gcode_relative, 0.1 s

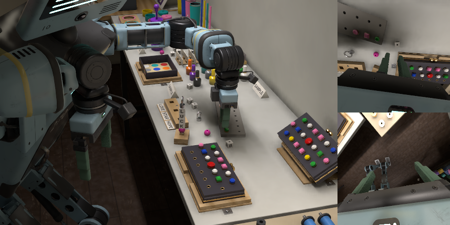R 332 -315 260, 0 0 -100, 0 -100 0, 110. L 544 183 89, 0 0 -100, 31 -95 0, 23. Base. Camera 670 -1060 827, -20 84 -50, 97 24 0

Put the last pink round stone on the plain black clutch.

T2 G91 G1 X-2.2 Y22.4 Z-4.3 A0.1 B0.0 C-0.7 S23.4
